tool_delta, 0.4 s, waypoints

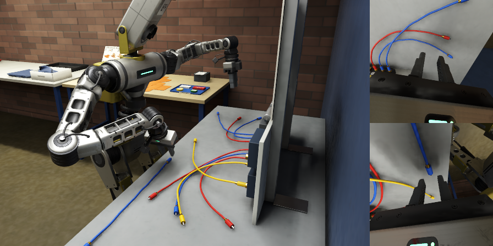R -75 520 1002, 19 87 46, -92 0 38, 28. L 243 361 1417, 12 99 -8, 54 0 84, 28. Base. Camera 569, -1 37 93, 100 1 0

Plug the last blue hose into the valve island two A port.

R517499529500500500500 L500500500500500500500 B500500500
